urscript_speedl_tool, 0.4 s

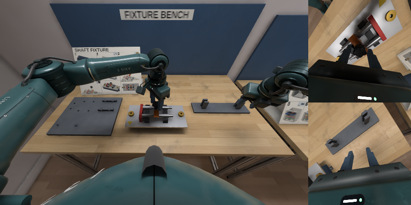R 398 339 321, 17 91 37, 92 -1 -40, 38. L 11 365 344, 0 100 0, -57 0 82, 48. Base. Head 0 46. Camera 491, 0 72 70, 100 0 0

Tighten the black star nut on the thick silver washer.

speedl(in_tool([0.000, 0.000, 0.000, 0.00, 0.00, 0.00]), a=5) # right
rq_move(166) # right
speedl(in_tool([0.000, 0.000, 0.000, 0.00, 0.00, -2.02]), a=5) # left
rq_move(144) # left
set_base([0.000, 0.000, 0.000])
set_head([0.00, 0.00])
